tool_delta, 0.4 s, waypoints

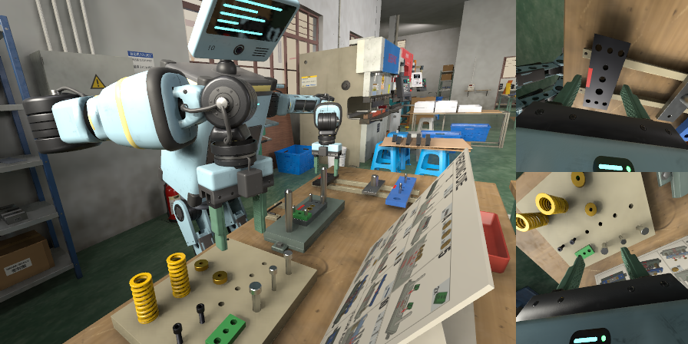R -39 215 382, 0 100 0, 78 0 62, 67. L 268 321 1041, 0 100 0, 81 0 -59, 72. Base. Camera 377, -2 28 96, 100 6 0

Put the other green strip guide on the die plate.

R470439554500500467500 L500500500 B500500500
